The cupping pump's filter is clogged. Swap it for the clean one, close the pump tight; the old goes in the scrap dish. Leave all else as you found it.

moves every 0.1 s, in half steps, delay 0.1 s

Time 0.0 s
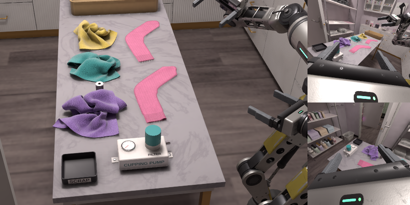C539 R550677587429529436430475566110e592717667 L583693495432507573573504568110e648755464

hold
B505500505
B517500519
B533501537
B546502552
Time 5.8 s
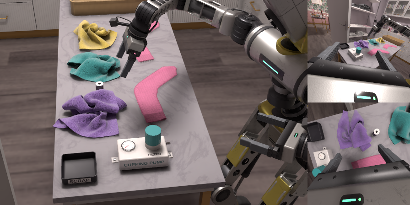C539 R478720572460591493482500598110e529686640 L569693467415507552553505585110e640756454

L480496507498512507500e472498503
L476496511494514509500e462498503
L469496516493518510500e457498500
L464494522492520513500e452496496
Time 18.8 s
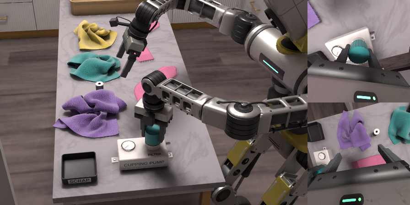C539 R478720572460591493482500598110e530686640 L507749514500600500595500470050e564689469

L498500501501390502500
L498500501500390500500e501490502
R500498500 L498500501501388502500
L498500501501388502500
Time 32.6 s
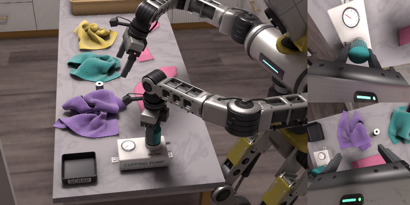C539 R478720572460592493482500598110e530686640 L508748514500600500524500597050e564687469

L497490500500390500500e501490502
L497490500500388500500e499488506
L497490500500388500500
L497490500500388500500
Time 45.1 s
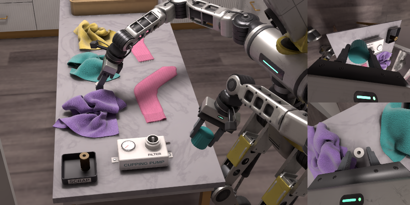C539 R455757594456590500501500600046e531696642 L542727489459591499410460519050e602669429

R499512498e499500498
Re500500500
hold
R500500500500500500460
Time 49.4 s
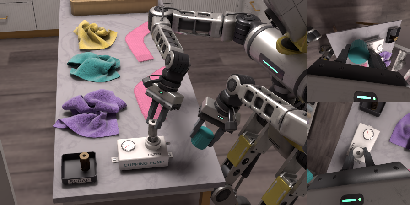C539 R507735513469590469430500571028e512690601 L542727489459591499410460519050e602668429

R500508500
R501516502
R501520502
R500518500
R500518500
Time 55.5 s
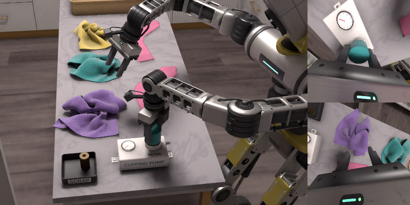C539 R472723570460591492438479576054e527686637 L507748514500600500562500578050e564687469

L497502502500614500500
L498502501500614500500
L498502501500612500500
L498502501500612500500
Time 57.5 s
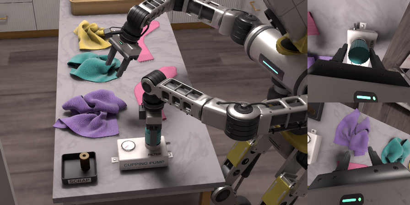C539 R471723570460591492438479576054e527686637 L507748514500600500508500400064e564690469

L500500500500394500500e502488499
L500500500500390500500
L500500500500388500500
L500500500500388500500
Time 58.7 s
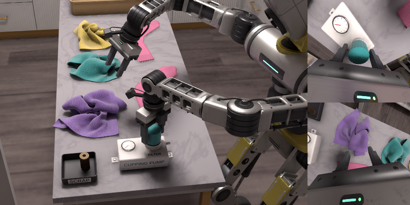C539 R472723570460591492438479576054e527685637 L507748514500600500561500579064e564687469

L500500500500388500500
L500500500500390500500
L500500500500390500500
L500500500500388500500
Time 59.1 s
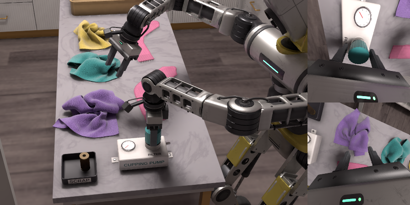C539 R472723570460591492438479576054e527685637 L507748514500600500484500599064e564686469

L500500500500388500500
L500500500500390500500
L500500500500390500500
L500500500500388500500
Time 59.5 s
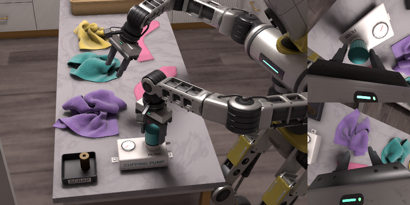C539 R472723570460591492438479576054e527685637 L507748514500600500417500556064e564685470

L500500500500388500500
L500500500500396500500
L500500500500434500500
hold
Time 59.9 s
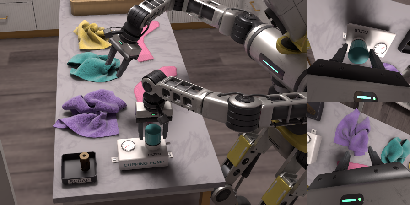C539 R472723570460591492438479576054e527685637 L507748514500600500401500483064e564684470

hold
L500500500500500500460
L500500500500500500460
L500500500500500500460
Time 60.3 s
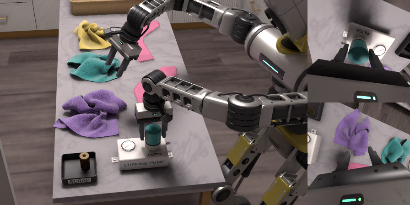C539 R472723570460591492438479576054e527685637 L507748514500600500402500479051e564684470

L500500500500500500490
L500500500500508500490
L500500500500546500490
L500500500500586500500
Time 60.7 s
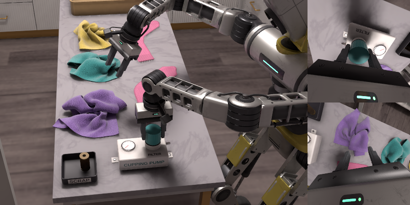C539 R472723570460591492438479576054e527685637 L507748514500600500401500485051e564684470

L500500500500606500500
L500500500500610500500
L499500498500612500500
L499500498500612500500
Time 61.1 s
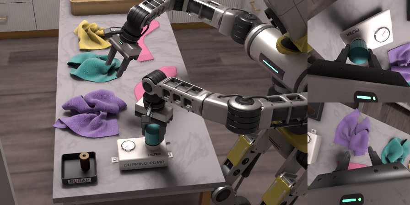C539 R472723570460591492438479576054e527685637 L507748514500600500418500558051e564685470

L499500498500612500500
L500500500500612500500
L500500500500610500500
L500500500500610500500
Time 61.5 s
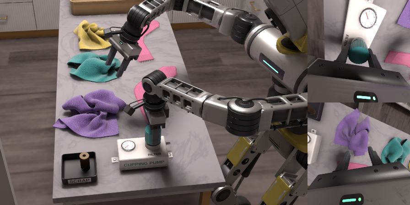C539 R472723570460591492438479576054e527685637 L507748514500600500487500599051e564686469

L498500501500612500500
L497500500500612500500
L497500500500612500500
L500500500498612501500
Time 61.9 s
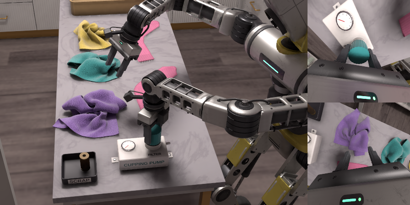C539 R472723570460591492438479576054e527685637 L507748514500600500563500578051e564688469

L498500501498610501500
L498500501500610500500
L498500501500612500500
L498500501498612501500
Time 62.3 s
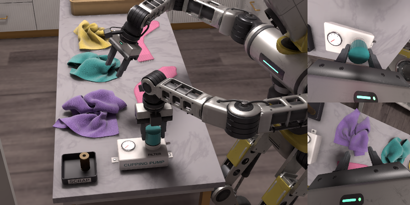C539 R472723570460591492438479576054e527685637 L507749514500600500600500508051e564688469

L498500501500612500500
L500500500500612500500
L500500500501612502500
L500500500500612500500
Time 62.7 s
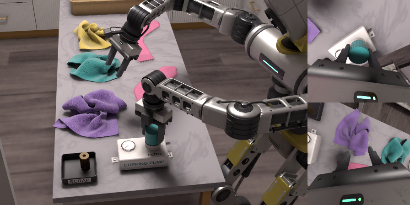C539 R472723570460591492438479576054e527685637 L507749514500600500574500432051e564689469

L498500501500612500500
L498500501501604502500
L500500500501566502500
hold
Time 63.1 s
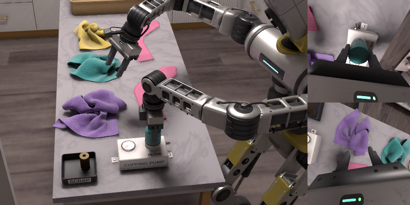C539 R472723570460591492438479576054e527685637 L507749514500600500507500400051e564690469

L500500500500504500500
hold
hold
L500500500500500500514
hold
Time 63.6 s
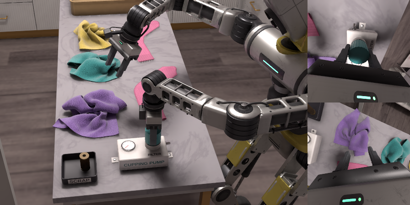C539 R472723570460591492438479576054e527685637 L507749514500600500502500400051e564690469

hold
hold
L500500500500492500500
L500500500500454500500
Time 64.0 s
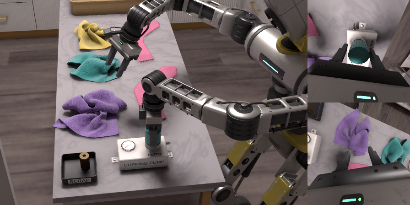C539 R472723570460591492438479576054e527685637 L507749514500600500502500400065e564690469

L500500500500414500500
L500500500500394500500
L500500500501390502500
L500500500501388502500
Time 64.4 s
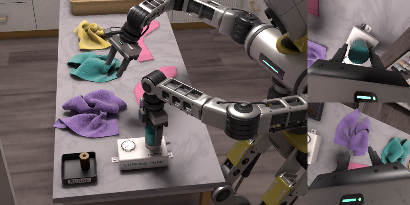C539 R472723570460591492438479576054e527685637 L507749514500600500552500414065e564690469

L499500498500388500500
L500500500500388500500
L500500500500390500500
L500500500500390500500e498490504
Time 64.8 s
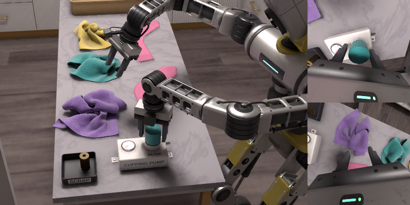C539 R471723570460591492438479576054e527685637 L507749514500600500598500480065e564689469

L500500500500388500500
L500500500500388500500
L500500500500390500500
L500500500500390500500
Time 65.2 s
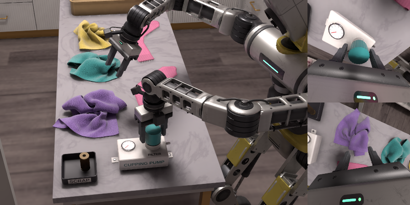C539 R472723570460591492438479576054e527685637 L507749514500600500582500557065e564688469

L501500502500388500500
L500500500500388500500
L500500500500390500500
L500500500500390500500
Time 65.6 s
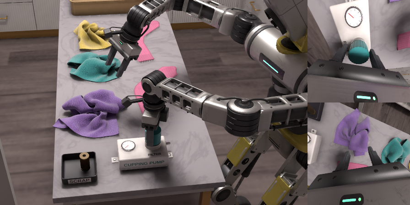C539 R472723570460591492438479576054e527685637 L507749514500600500514500599065e564687470

L500500500500388500500
L500500500500388500500
L500500500500390500500
L500500500500390500500
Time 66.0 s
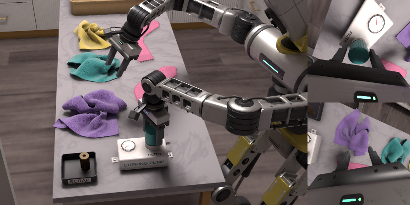C539 R472723570460591492438479576054e527685637 L507749514500600500438500578065e564686470

L500500500500388500500
L500500500500388500500
L500500500500396500500
L500500500500434500500
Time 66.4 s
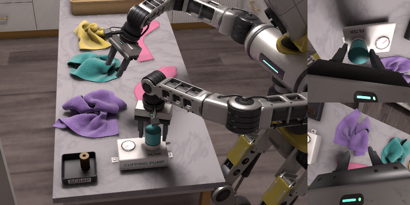C539 R472723570460591492438479576054e527685637 L507749514500600500400500508065e564685470

hold
hold
L500500500500500500460
L500500500500500500460
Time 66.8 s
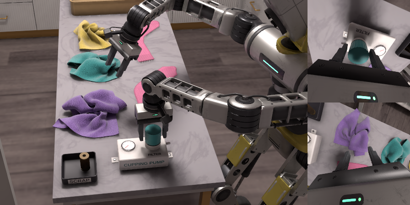C539 R472723570460591492438479576054e527685637 L507749514500600500402500479065e564685470

L500500500500500500460
L498500501500500500490
L498500501500508500490
L498500501500546500490
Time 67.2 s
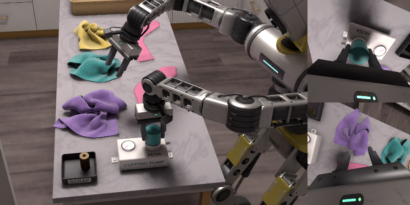C539 R472723570460591492438479576054e527685637 L507749514500600500402500479050e564685470

L498500501500586500500
L500500500500608500500
L500500500500612500500
L500500500500612500500
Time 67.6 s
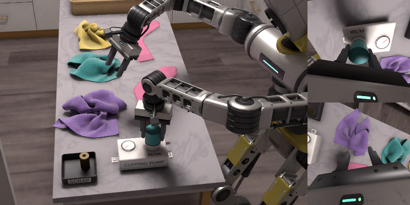C539 R472723570460591492438479576054e527685637 L507749514500600500405500530050e564685470

L500500500500612500500
L500500500500612500500
L500500500500612500500
L500500500500610500500
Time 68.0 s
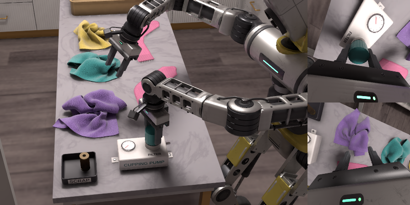C539 R471723570460591492438479576054e527685637 L507749514500600500457500590050e564687469

L500500500500610500500
L500500500500612500500
L500500500500612500500
L500500500500612500500
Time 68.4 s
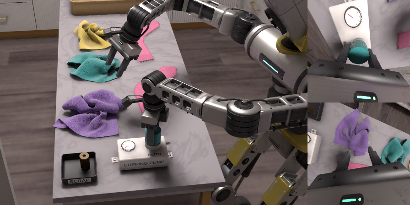C539 R472723570460591492438479576054e527685637 L507749514500600500536500593050e564688469

L500500500500612500500
L500500500500612500500
L500500500500610500500
L500500500500610500500
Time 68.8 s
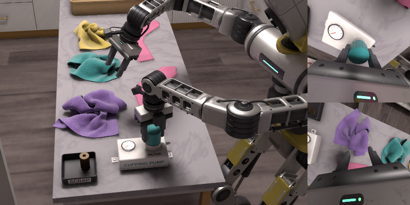C539 R472723570460591492438479576054e527685637 L507749514500600500593500537050e564689469

L499500498500612500500
L499500498500612500500
L499500498500612500500
L499500498500612500500
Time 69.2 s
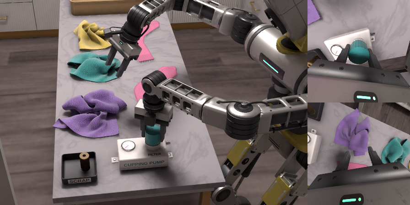C539 R472723570460591492438479576054e527685637 L507749514500600500591500458050e564689469

L499500498500610500500
L499500498500610500500
L497500500500604500500
L497500500500566500500
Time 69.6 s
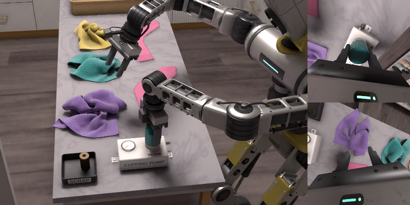C539 R472723570460591492438479576054e527685637 L507749514500600500532500405050e564690469

L497500500500526500500
hold
hold
L497500500500498500514
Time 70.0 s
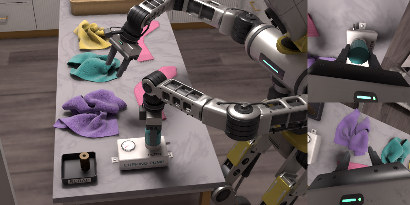C539 R472723570460591492438479576054e527685637 L507749514500600500502500400050e564690469

hold
L500500500
hold
L501500502500492500500
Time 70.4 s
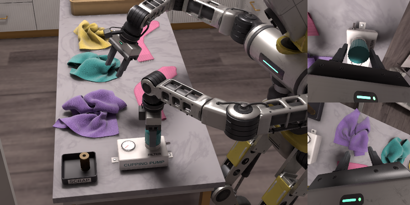C539 R471723570460591492438479576054e527685637 L507749514500600500502500400064e564690469

L500500500500454500500
L500500500500414500500
L500500500500394500500
L500500500500390500500
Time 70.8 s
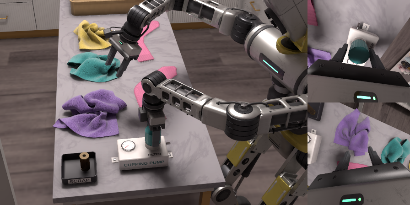C539 R472723570460591492438479576054e527685637 L507749514500600500534500406064e564690469

L500500500500388500500
L500500500500388500500
L500500500500388500500
L500500500500390500500e502492499
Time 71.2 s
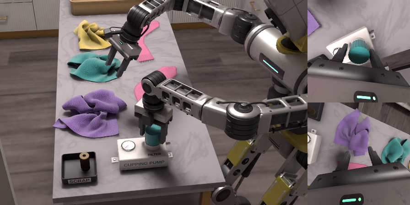C539 R472723570460591492438479576054e527685637 L507749514500600500592500460064e564690469

Re499504498 L500500500500390500500
L500500500500388500500e502494499
L501500502500388500500
L500498500501390502500
